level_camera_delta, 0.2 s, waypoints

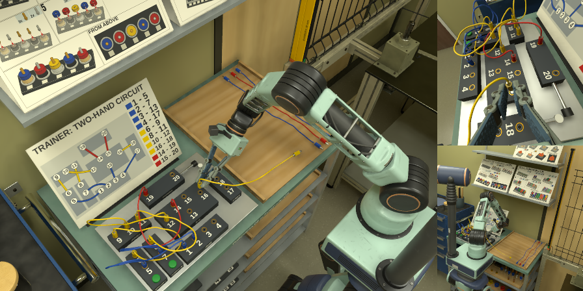R -33 1110 711, -50 71 -49, -70 0 72, 13. Base. Camera 1208, 1 80 61, 100 -1 0

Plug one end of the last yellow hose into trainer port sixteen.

R501502499499499501487 B500500500
